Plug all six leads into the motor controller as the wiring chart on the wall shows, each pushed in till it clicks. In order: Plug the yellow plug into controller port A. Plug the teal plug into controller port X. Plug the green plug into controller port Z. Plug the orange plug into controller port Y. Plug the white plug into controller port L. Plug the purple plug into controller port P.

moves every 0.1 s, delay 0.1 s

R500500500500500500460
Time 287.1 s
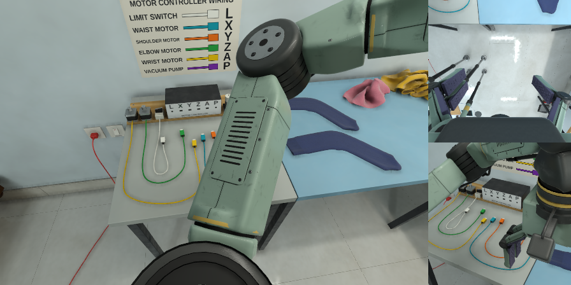C549 R594563290500600500599500513120e522542326

R495502504500500500460e491498502
R487506509500500500460e478494504
R475511517500500500460e465499508
R465515525500500500460e455507512
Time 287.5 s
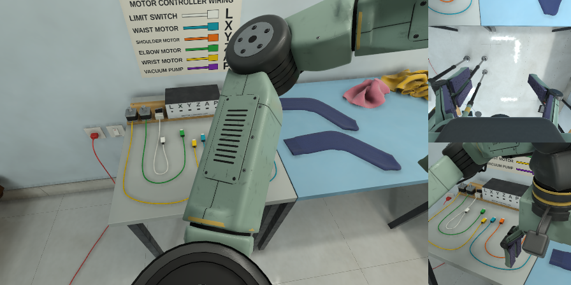C549 R590565293500600500599500513104e518541327

R460518529500500500460e446505509
R458519530500500500460e445508507
R456519531500500501460e443506502
R458519530499500501460e445506498
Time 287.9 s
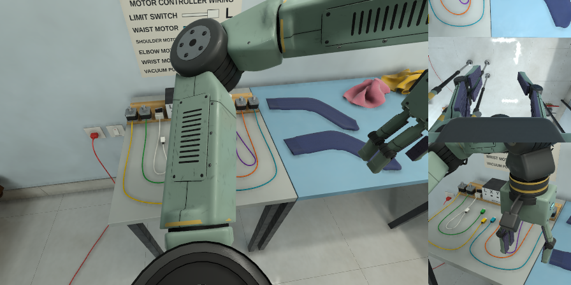C549 R573572305501600500599499513068e496543331

R458519530499500501460e444503493
R458519530e446505490
R457520530e450510489
R457521530e451507484
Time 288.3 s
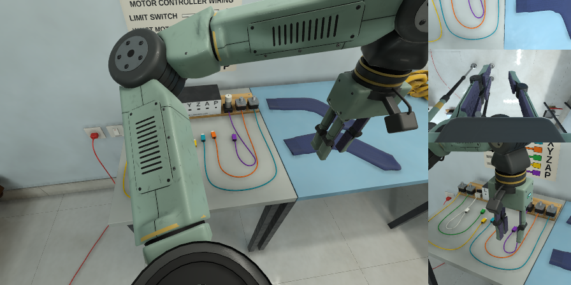C549 R555581318500600499599500513031e472546329

R457520531e454509483
R458520530501501500500e456506479
R457521530e460507478
R457522531e465511480
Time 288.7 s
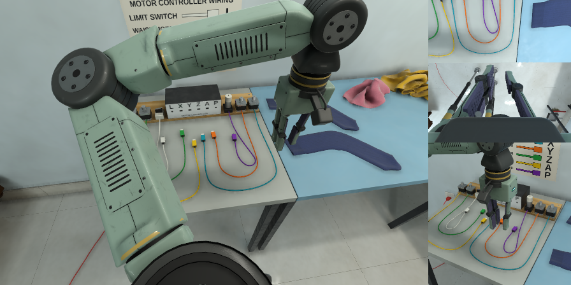C549 R537590331501600500599499512023e452550322

R457522531e470514482
R458522530e472504478
R458522529e475505479
R459522529e479513484
